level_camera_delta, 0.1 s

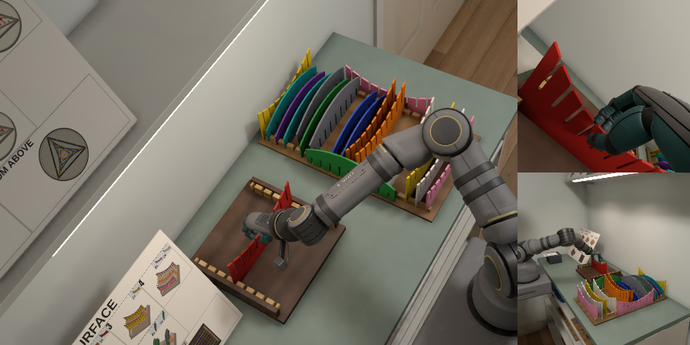R -192 1364 737, -17 98 11, -80 -20 56, 13, tips 13 26 104, 18 52 106, 3 52 105. Base. Camera 1453, -11 83 55, 99 14 0

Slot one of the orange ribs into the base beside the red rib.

R501491500500500500501t500500500m500500500 B500500500
